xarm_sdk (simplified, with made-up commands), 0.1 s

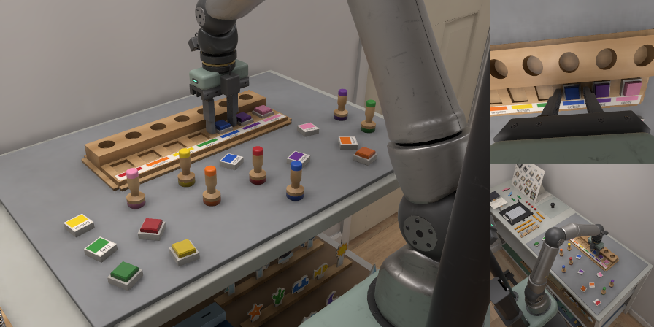R 543 -11 897, 0 0 -100, -1 -100 0, 43. Camera -229 556 1371, 67 -54 -51, -64 -77 -1
arm.set_servo_cartesian([543.4, -11.5, 896.7, 179.9, 0.2, -0.4])
arm.set_gripper_position(332)

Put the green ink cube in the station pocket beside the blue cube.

arm.set_servo_cartesian([542.2, -9.0, 916.5, 179.8, 0.2, -0.1])
